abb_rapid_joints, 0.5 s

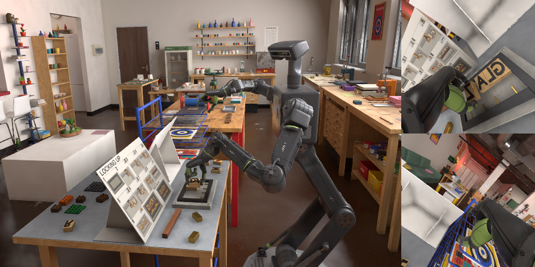R joints 102 74 -88 139 40 -66 74, 471 -227 319, 50 7 -86, 86 5 51, 37, tips 15 11 124, 15 82 126, 6 44 74, -10 40 66, -22 40 59. L joints 27 41 -32 118 22 -86 32, 483 248 70, 3 17 -98, -100 7 -2, 29, tips 15 -16 124, 16 -76 125, 6 -44 63, -10 -42 56, -22 -42 51. Torso joints 458. Base. Camera 333 1561 657, 9 -96 -26, -100 -8 -2
T_ROB_R: MoveAbsJ [101.7,73.7,-88.2,138.9,40.1,-65.7,73.7], vmax, fine, tool0;
T_ROB_R: g_MoveTo 36.6;
T_ROB_R: Set_thumb [14.8,11.4,124.4];
T_ROB_R: Set_index [14.7,82.3,125.6];
T_ROB_R: Set_middle [6.4,43.7,73.9];
T_ROB_R: Set_ring [-10.1,40.0,66.2];
T_ROB_R: Set_little [-21.6,39.5,59.2];
T_ROB_L: MoveAbsJ [26.6,41.3,-31.5,117.6,22.0,-86.5,32.1], vmax, fine, tool0;
T_ROB_L: g_MoveTo 28.7;
T_ROB_L: Set_thumb [15.2,-16.4,124.3];
T_ROB_L: Set_index [15.6,-75.8,125.4];
T_ROB_L: Set_middle [6.3,-44.5,62.9];
T_ROB_L: Set_ring [-10.3,-41.9,56.3];
T_ROB_L: Set_little [-21.7,-41.5,51.1];
Set_torso [458.4];
Set_base [0.0,0.0,0.0];

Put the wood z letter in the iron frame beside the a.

T_ROB_R: g_MoveTo 36.8;
T_ROB_R: Set_thumb [14.8,11.9,124.4];
T_ROB_R: Set_index [15.0,83.1,125.5];
T_ROB_R: Set_middle [6.4,43.7,74.0];
T_ROB_R: Set_little [-21.0,39.7,58.7];
T_ROB_L: MoveAbsJ [26.2,41.5,-31.6,116.6,22.0,-85.5,31.7], vmax, fine, tool0;
T_ROB_L: g_MoveTo 13.6;
T_ROB_L: Set_thumb [16.2,-34.2,121.2];
T_ROB_L: Set_index [17.2,-58.3,122.2];
T_ROB_L: Set_middle [6.3,-44.5,63.6];
T_ROB_L: Set_ring [-10.5,-42.1,56.2];
T_ROB_L: Set_little [-21.3,-41.5,51.0];
